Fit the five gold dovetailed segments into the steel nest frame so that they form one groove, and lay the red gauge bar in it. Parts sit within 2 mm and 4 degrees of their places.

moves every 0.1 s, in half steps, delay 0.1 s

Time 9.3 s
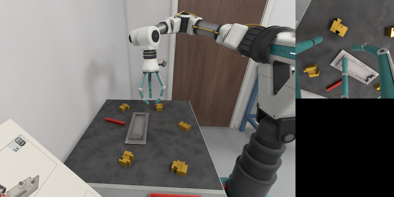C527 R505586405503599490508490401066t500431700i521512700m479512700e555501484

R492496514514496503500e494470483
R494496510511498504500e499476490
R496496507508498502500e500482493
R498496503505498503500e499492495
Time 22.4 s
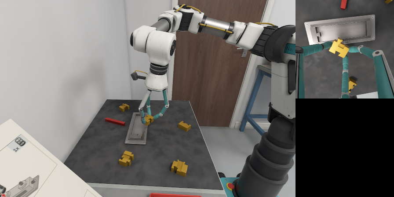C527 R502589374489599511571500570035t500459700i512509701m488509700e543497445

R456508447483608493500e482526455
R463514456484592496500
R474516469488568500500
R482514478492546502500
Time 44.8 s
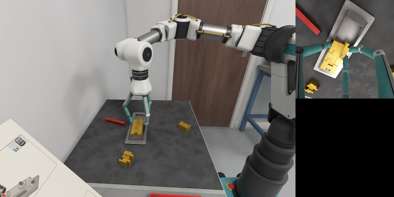C527 R494597376500600500600500492035t500459700i512509700m488509700e542506449

R501500498
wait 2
Rt500471500i513507500m487507500
Ri514508499m486508499
Rt500471499
Rt500481497i506504500m493505500
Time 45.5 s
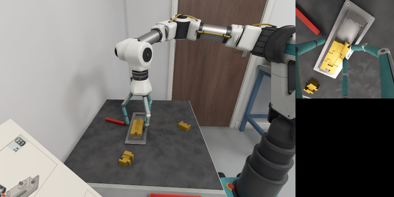C527 R494597377500600500600500492069t500433701i524515699m477515699e542506449

Rt500496499i498498501m501498501
Rt500503500i496496501m504496501
Rt500508501i495496500
R503498499m503497500
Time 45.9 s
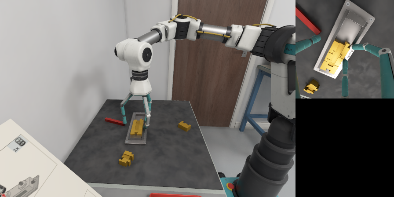C527 R494597376500600500600500492072t500427699i523514700m477514700e542506449

hold
hold
hold
R504474498
R505454496e504476500
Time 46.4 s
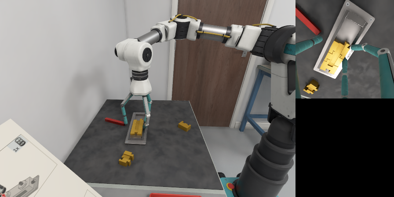C527 R494597377500600500600500492067t500430700i521513699m479512700e542506449

R504446489500492500500
R499454478500482500500
R490468457500462500500
R484478435500442500500
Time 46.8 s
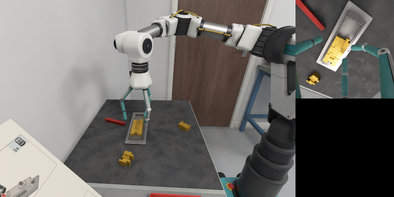C527 R494590375500600500600500498067t500430700i521513699m479512700e543502448

R480488410500418500500
R475492391500400500500
R471500382502390501500
R470506379499388502500
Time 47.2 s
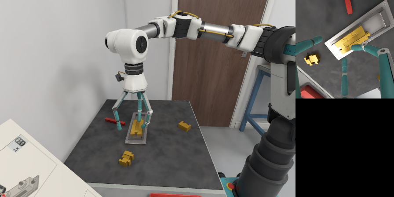C527 R490588360501600500589500545067t500430700i521513699m479512700e539504436

R473514390499396502500
R478518406499412502500
R484520431499434502500
R491518456499456502500
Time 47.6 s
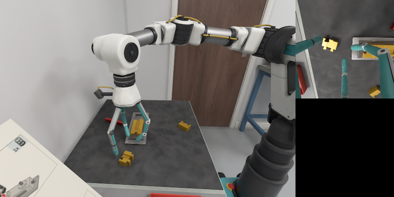C527 R485590342501600500550499586067t500430700i521513699m479512700e536509417

R495512476499476502500
hold
hold
hold
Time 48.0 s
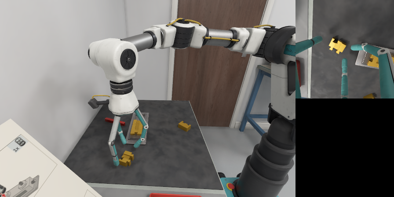C527 R484593338500600500537500593067t500430700i521513699m479512700e536512411

R504498498
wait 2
R503506499
R503514499
R503524499
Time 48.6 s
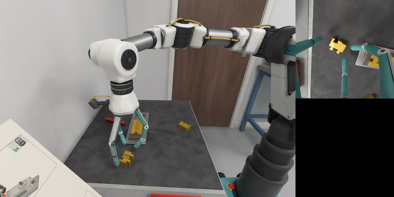C527 R484593338500600500537500593067t500430700i521513699m479512700e536512411

R503528499
R503526499
R503518499
R503510499
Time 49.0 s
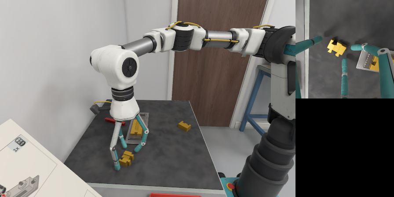C527 R484598338500600500537500593067t500430700i521513699m479512700e535514411

hold
hold
hold
Rt500514500i490494500m510494500
Rt500529500i488493500m512493500
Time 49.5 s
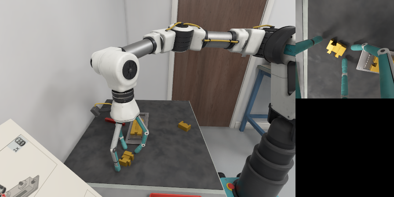C527 R484599338500600500537500593067t500430700i521513699m479512700e535515411

Rt500528500
hold
Rt500515499i497497500m503497499
Rt500521497i496493499m504494498
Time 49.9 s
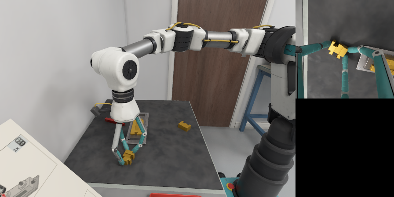C527 R484599338500600500537500593036t500455700i511509700m489508700e535515411

Rt500525496i495490498m505491497
Rt500528495i493486497m506487496
Rt500528495i492481495m507482495
Rt500528494i491477492m507478493
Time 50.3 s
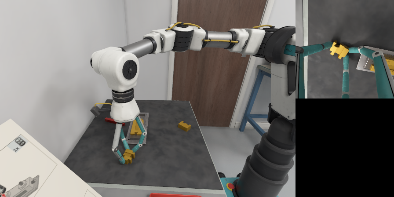C527 R484599338500600500537500593034t500459700i511510701m490510700e535515411

hold
hold
hold
R501482498
R503464499500498500500
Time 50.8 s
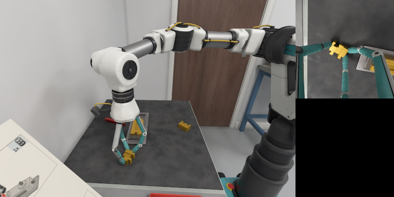C527 R484599338500600500537500593033t500458700i510509700m489508700e535515411

R503448506500490500500
R504442516502478501500
R504448537502456501500e503470534
R504460558500432500500e503478555
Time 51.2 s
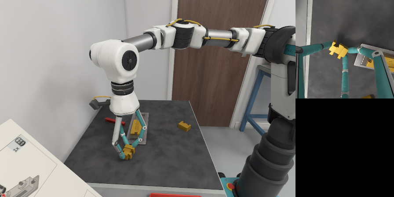C527 R484592339500600500532500595033t500458700i510509700m489508700e536512412

R506476582500404500500e505484579
R508486599500382500500
R508494611501370498500
R509498613501364498500
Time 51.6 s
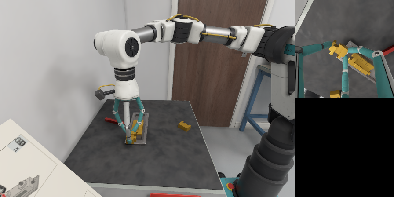C527 R485587352499600500483500599033t500458700i510509700m489508700e537508425

R509500613501364498500
R508502611501366498500
R508506599500378500500
R507512585502396501500
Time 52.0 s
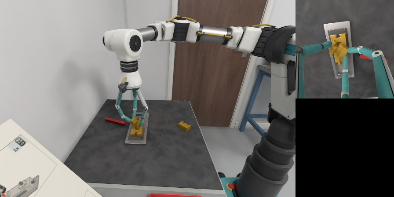C527 R486588371500600500418500558033t500458700i510509700m489508700e540509442

R505512560502422501500
R505510540503448499500
R502506520501472498500
hold
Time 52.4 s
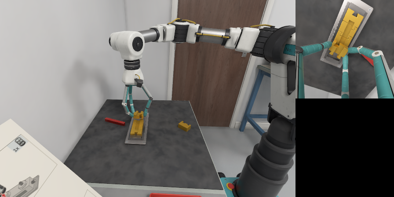C527 R486590383499600500401499510033t500458700i510509700m489508700e543511452

R502500501
hold
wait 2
R502502497500498500500
R502506497
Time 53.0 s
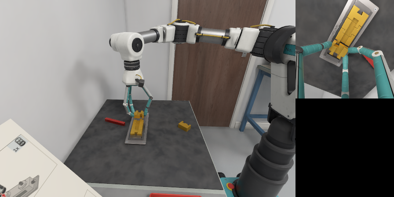C527 R486591385500600500400500505033t500458700i510509700m489508700e543512453

R502508497
R501508498
R499504497
R499504497
